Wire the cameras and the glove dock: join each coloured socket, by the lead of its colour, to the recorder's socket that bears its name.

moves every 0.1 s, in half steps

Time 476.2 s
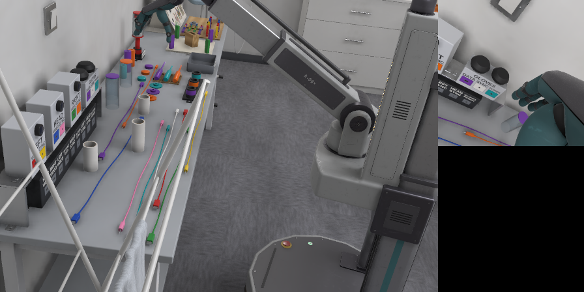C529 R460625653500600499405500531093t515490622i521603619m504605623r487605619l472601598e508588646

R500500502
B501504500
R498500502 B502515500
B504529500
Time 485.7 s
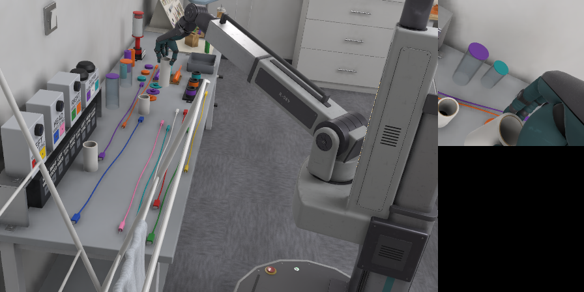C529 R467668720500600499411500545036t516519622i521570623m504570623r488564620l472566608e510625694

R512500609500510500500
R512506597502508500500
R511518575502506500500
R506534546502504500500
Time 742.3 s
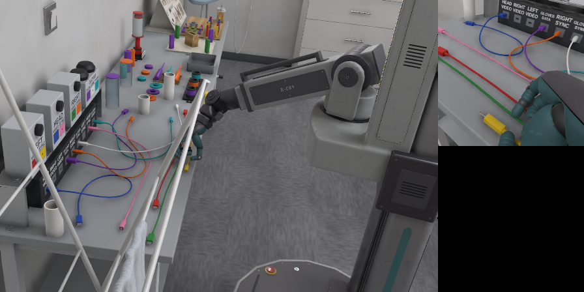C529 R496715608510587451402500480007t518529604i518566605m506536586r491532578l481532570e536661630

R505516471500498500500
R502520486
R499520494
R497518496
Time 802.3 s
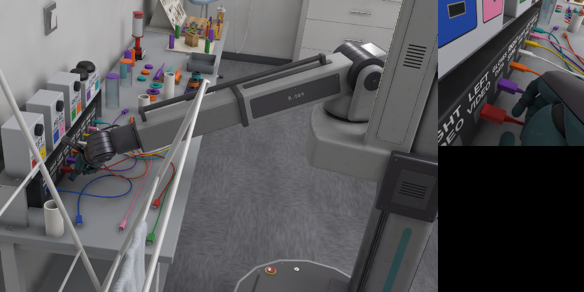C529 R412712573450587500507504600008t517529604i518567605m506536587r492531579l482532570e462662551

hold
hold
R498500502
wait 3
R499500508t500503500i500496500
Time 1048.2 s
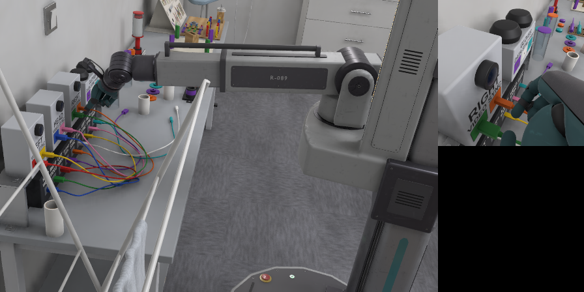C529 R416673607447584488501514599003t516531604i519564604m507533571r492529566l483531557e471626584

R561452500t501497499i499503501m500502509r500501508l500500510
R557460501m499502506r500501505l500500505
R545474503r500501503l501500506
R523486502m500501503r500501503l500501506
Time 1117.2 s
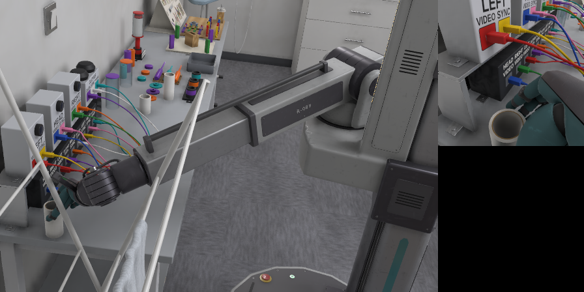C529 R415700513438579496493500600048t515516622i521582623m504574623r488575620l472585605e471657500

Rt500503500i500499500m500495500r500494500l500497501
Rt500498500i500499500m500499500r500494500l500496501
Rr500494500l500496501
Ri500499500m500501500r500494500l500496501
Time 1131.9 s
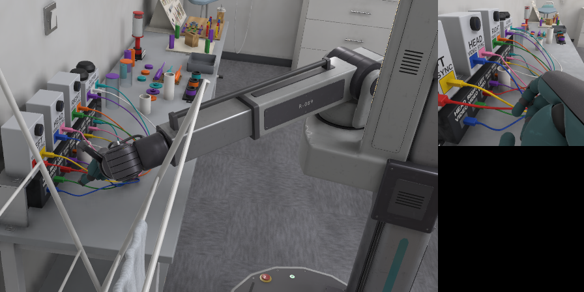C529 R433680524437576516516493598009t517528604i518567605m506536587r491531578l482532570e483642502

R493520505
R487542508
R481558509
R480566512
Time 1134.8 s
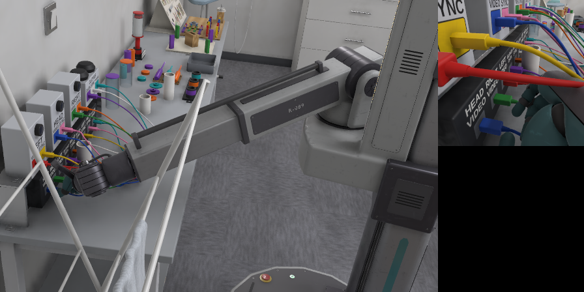C529 R411707545437576516516493599009t517528604i518567605m506536587r491531578l482532570e463665519

R493518507498500500500
R491522508
R491520508
R495512505
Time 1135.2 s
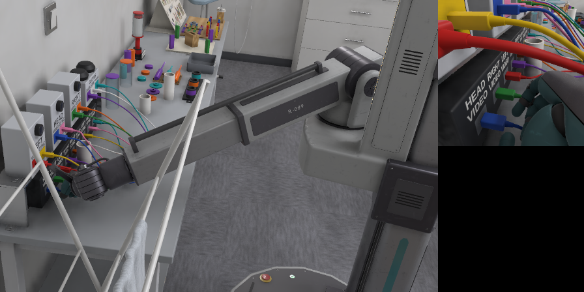C529 R409711546437576515516493599009t517528604i518567605m506536587r491531578l482532570e461669520

hold
hold
hold
R498502502500500498500t500503500i500497500
Rt500505500i500495499
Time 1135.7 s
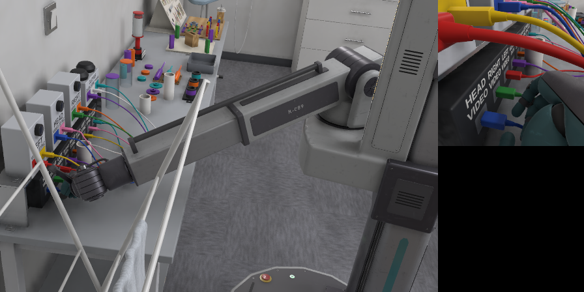C529 R409712546437577515515493599008t517529604i518567605m506536587r491531578l482532570e461669520

hold
Ri501495499
Ri501495499
Rt500501500
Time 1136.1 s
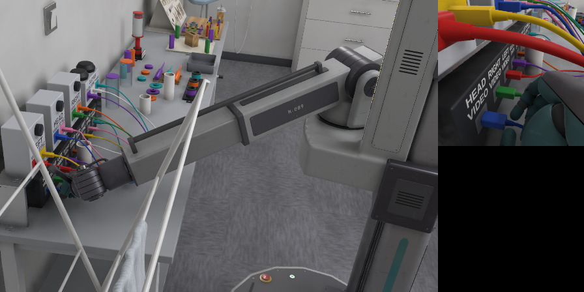C529 R409712546438577515515493599000t517533604i519560604m506536587r491531578l482532570e461669520

Rt500502500i500495499
Rt500503500i500496499
R496500503t500504500i500496499
R494500501t501502499r500500499
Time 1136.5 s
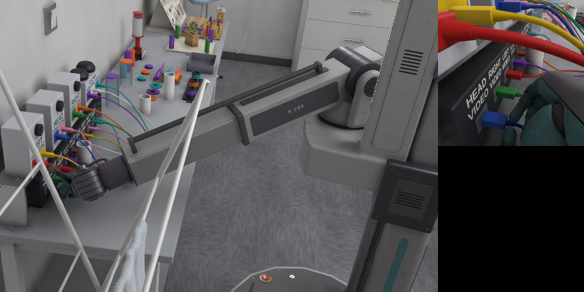C529 R409712546438577515515493599000t517535605i519557604m506536587r491531578l482532570e461669520

R492500501t502509495i502492495m500499497r500499496l501500498
R488500502t502515491i503487491m500498496l501499496
R486500502t502517489i503485489m500498496r500499496l502499496
R484502503m500498496r500499496l502499496
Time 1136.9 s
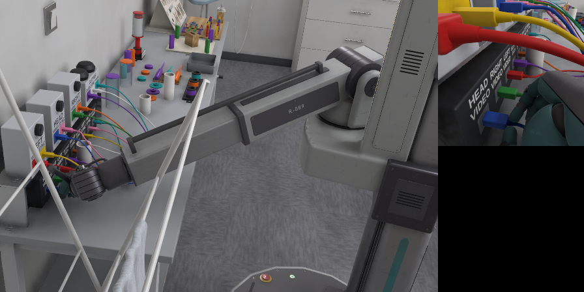C529 R408712546438577515516493599000t517536604i520556602m506534583r492531575l482531567e460669520

R484502503i503486491m500498496r500499496l502500496
Rm500499496r500499496l501499496
Rm501499496r500499496l501499496
Rm501499496r500499496l501499496
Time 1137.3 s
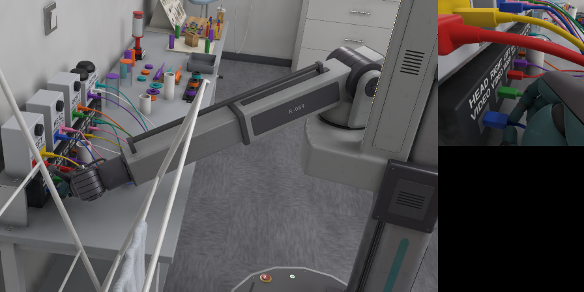C529 R408711546437577515516494599000t517537605i519556602m507532577r492529570l484530560e460669520

Rm500499496r500499496
R483502505m500499496r500499496
R480502503m500500496r500500496l500501499
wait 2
R487502504t503514491i503488492
R495502505t502506496i501496498m500500504r500500503l500500502
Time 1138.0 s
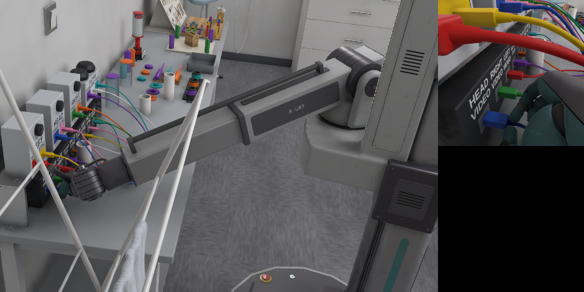C529 R408711546437576515516494599000t517537605i519556602m507532572r492529566l483530558e460669520

R499502504t501495499i499507502m499503510r499502510l500501508
R501502504t500491501i498511503m499502508l499502512
R503502504t500490501i498513503
R502498502t500494501m500501503r500501503
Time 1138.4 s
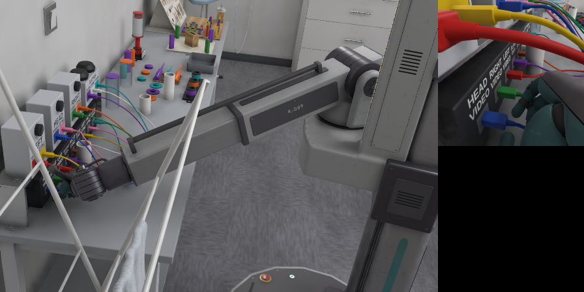C529 R408712546438577515516493599006t517529605i518565605m506534581r491531576l482532568e460669520

R504488499t500499499i499502501m500501503r500501502
R507478495i500499500m500501503l500500502
R515474481m500501503
R521478468500502502500m500501503
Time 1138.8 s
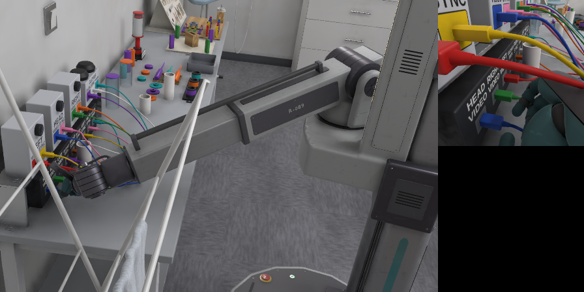C529 R410708544438577515515493599009t517528604i518568605m506535584r491532579l482532570e462666518

R530482459m500501503
R537484453500500500500m500501502
R547482452
R551476453
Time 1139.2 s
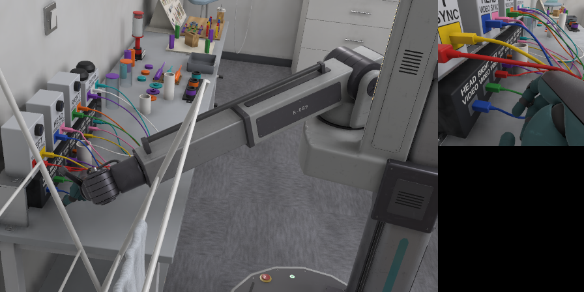C529 R420704533437576516516493598009t517528604i518568605m506536587r491532579l482532570e470663510

R552462457
R544444462
R534422472
R523410480
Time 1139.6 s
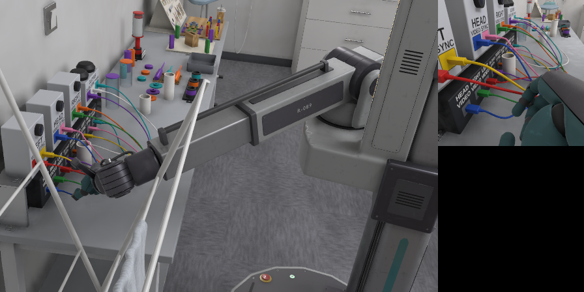C529 R429690525437576515516493598009t517528604i518568605m506536587r491532579l482532570e479652503

R514422487
R507444493
R502472498
hold
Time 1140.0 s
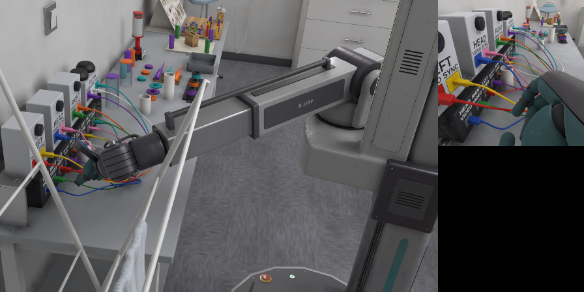C529 R430680523437577515516493599009t517528604i518568605m506536587r491532579l482532570e481641501

R498500502
hold
hold
hold
R499500504
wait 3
Rt500499501i500501502
Rt501494506i499509509m499506511r500501505l500501502
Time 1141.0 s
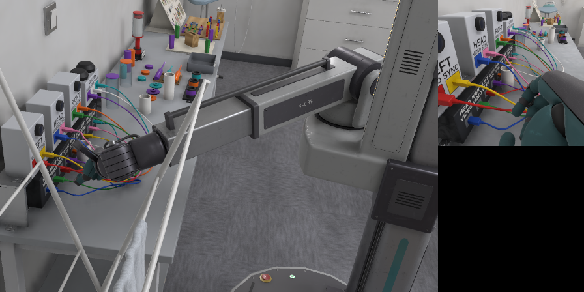C529 R430680523437576515516493598009t517528604i518568606m506536587r491532579l482532570e481641501

Rt501481515i499521514m498524528r498511525l498505514
Rt501470516i502530511m497544533r496534540l494524531
Rt498469511i504524505m499555524r496560535l491554530
Rt499480504i504512501m500546510r498561517l489560515
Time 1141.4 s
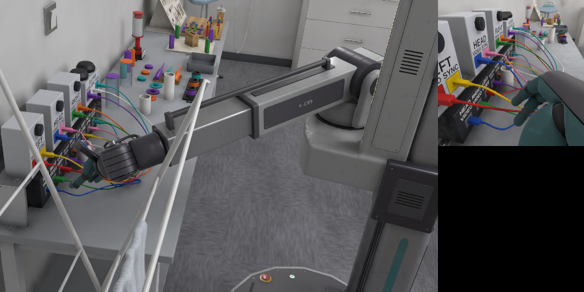C529 R430680523437576515516493598072t518500621i519597620m504577621r487563618l476555601e481641501

Rt499490500i503507499m500527501r500539503l493546498
Rt499496500m500513499r501519497l500519494
Rt498498500l502508496
R502496510500498498500t498505500i500498501m500495500r500500499l502496502
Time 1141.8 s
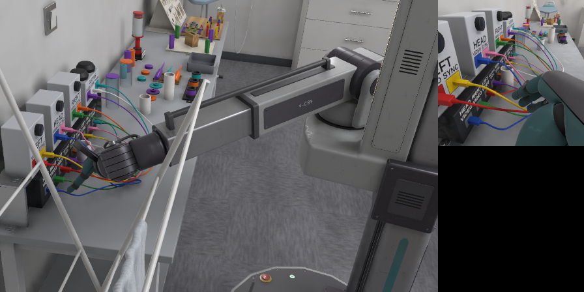C529 R430680523437576515516493598093t516490622i522604619m504605623r488604620l472599600e481641501

R507488519499492494500t499509500i500494502m500490500r500494499l500494503
R514476534498486488500t500511500i499491503m500488500r500491499l500493503
R521464551497478482500t500511500i500491502m500489500r500490499l500494503
R525456563496474478500t500511500i500491502m500494500r500490500l501493503
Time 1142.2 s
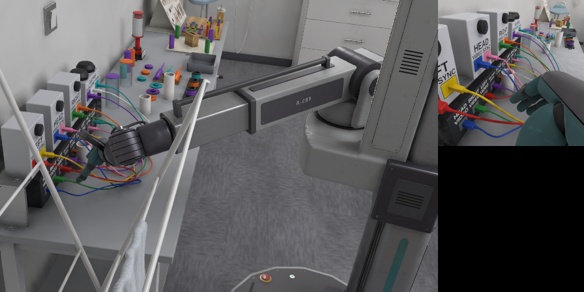C529 R433676530443581508505494600078t515501622i521595622m504592623r488595619l472592603e485635510

R527454566496472478500t500505500i500491501m500495500r500495500
R528454568498470478500t500502500i500493501m500495500r500495500l500499501
R527458575498470478500r500496500l500499500
R524464585501470480500t500501500
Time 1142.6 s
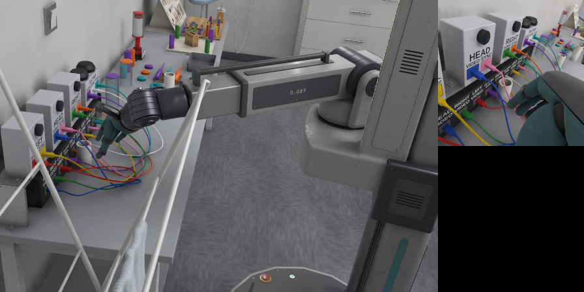C529 R439667541455589497485496599065t515507622i521586623m504587623r488589619l472588605e493622529

R520472596503470481500t500503500i500499500
R517482592506472485500i500497500m500499500
R513490579507478491500t500512499i500493500m500496500
R509496565505482493500t499500500i499500500m500499500l500503499
